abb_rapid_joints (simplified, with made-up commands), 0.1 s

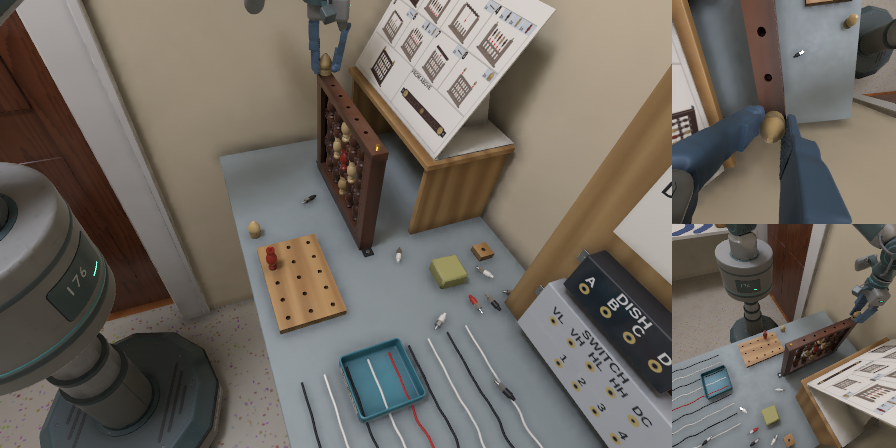R joints -35 52 55 0 73 -49, 614 412 293, 0 -1 -100, -99 10 0, 26. Torso joints 269. Camera 591 -421 690, 6 67 -74, 100 -6 4
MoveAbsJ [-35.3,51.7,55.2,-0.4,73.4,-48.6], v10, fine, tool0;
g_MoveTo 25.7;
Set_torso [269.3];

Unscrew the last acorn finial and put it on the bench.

MoveAbsJ [-35.2,51.6,55.6,-0.3,73.0,-55.3], v20, fine, tool0;
g_MoveTo 0.0;
